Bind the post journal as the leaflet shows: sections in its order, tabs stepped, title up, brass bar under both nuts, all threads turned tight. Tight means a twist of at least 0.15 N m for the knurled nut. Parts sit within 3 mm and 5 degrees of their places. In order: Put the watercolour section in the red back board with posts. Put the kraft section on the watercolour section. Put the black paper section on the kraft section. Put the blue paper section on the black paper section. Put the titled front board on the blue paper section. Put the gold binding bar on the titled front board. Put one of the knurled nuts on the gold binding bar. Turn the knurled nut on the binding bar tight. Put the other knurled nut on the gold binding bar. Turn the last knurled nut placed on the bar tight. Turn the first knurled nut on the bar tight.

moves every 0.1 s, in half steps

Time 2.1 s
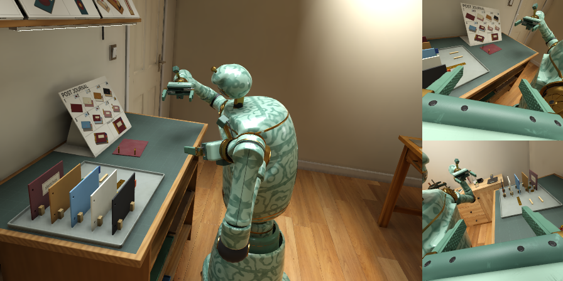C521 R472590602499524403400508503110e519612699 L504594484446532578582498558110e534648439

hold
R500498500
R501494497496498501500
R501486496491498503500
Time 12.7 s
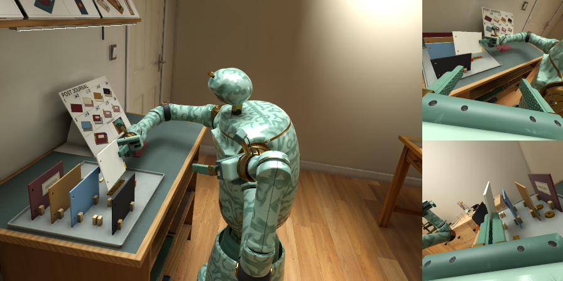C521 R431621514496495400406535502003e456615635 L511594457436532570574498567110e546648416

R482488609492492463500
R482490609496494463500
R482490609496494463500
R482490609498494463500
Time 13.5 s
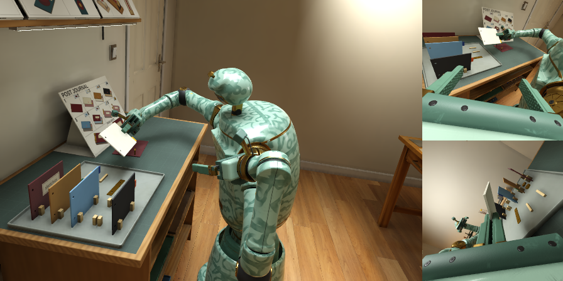C521 R423619561499496400440580497003e476600660 L511593457437532570574498567110e546648416

R485514611509498463500
R488518609511500465500
R490522609513500464500
R492524608515500463500
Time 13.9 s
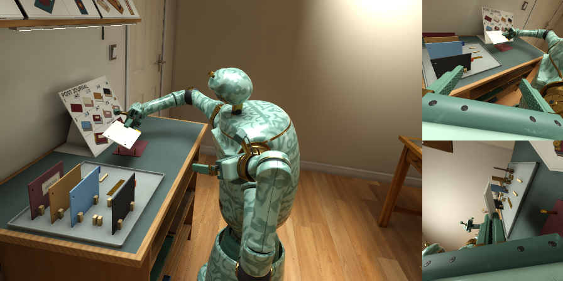C521 R420623585499505400463593505003e485601666 L511594457437532570574498567110e546648416

R497524609516500465500
R502526607518500466500
R505528602519500468500
R504530587517500469500
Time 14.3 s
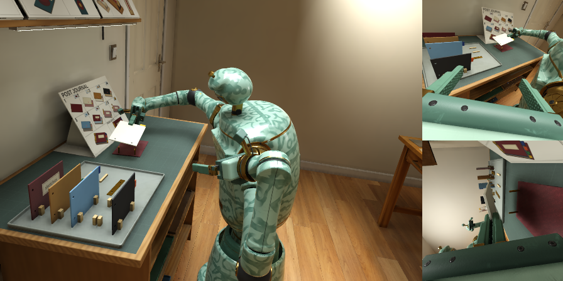C521 R420628608501518402487597518003e489602669 L511593457437532570574498567110e546648416

R505534570515500470500
R505530545511500477500
R503516520504500488500
hold
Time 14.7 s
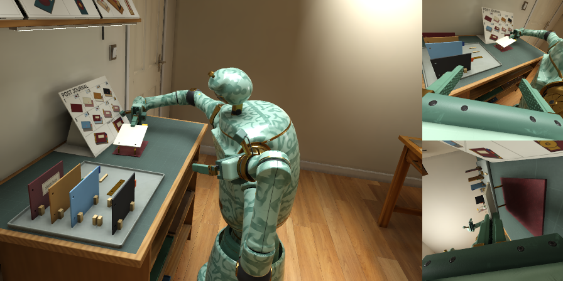C521 R420633616503524403500597524003e489602668 L511593457437532570574498567110e546648416

hold
hold
R502502499
R503504497501502502500
R504508494
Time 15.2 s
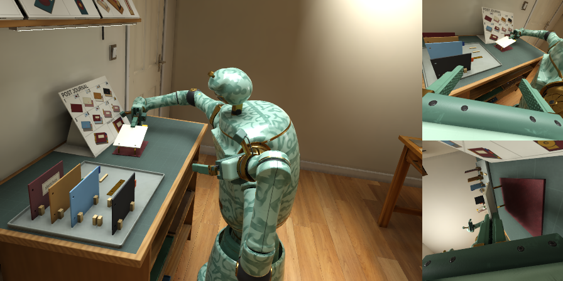C521 R421634615502524403500597524003e489602668 L511594457437532570574498567110e546648416

R503508497
R502510499
R502510499e502510499
R501508497
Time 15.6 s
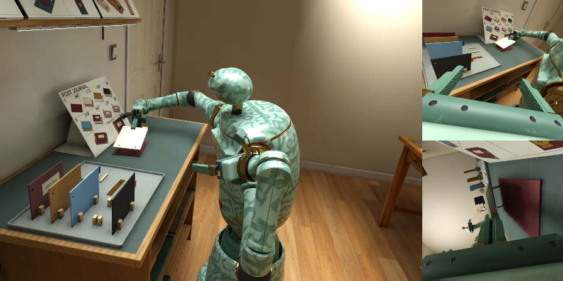C521 R421636615502523403500597523003e489603668 L511593457437532570574498567110e546648417

R501508496
R499506492
R501504491
R503502497
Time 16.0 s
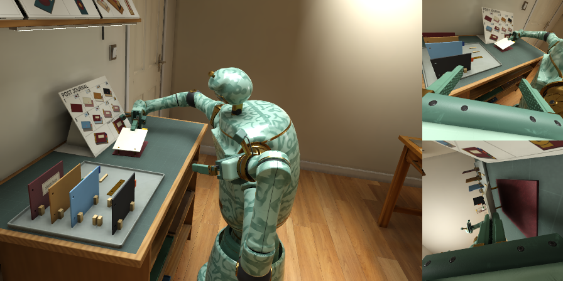C521 R421638613502524403500597524003e489604668 L511594457437532570574498567110e546648417

R501504504
R499508504
R501510502
R501512502
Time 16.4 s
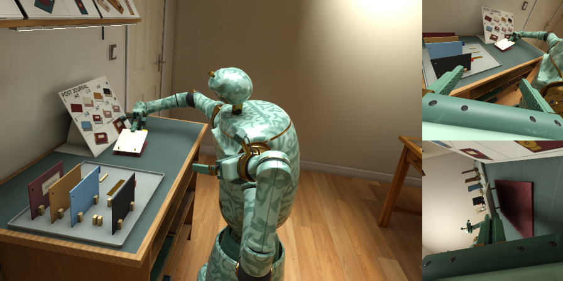C521 R421640614502524403500597524003e488604668 L511594457437532570574498567110e546648417

R503508501
hold
hold
hold
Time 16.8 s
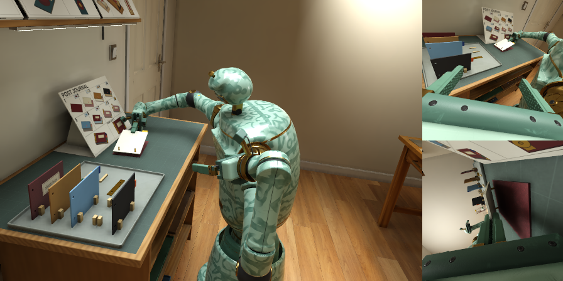C521 R421641614502524403499597524003e489604668 L511594457437532570574498567110e546648417

R500500500500500500527
hold
R500498500
hold
R501498502
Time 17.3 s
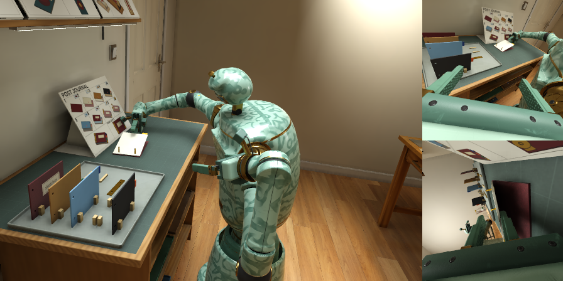C521 R421641614502525403500597525030e489604668 L511594457437532570574498567110e546648417

R501498516
R501498534
R502490544
R503480546
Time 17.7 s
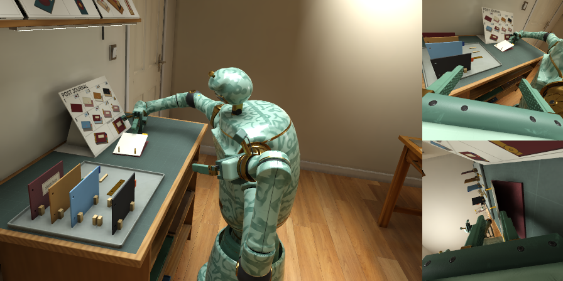C521 R421640620502525403499597525030e489604668 L511594457437532570574498567110e546648417

R502482531
hold
R500498500
hold
